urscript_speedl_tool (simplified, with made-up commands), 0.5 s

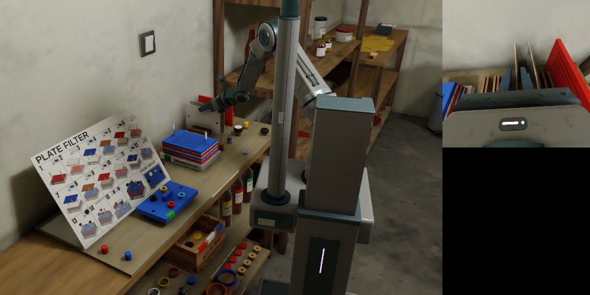R -80 705 1647, -76 49 43, 50 0 87, 18. Base. Camera 833, 0 48 88, 100 0 0

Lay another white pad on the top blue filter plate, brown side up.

speedl(in_tool([0.001, 0.000, 0.000, 0.00, 0.00, 0.00]), a=5)
rq_move(254)
set_base([0.000, 0.000, 0.000])
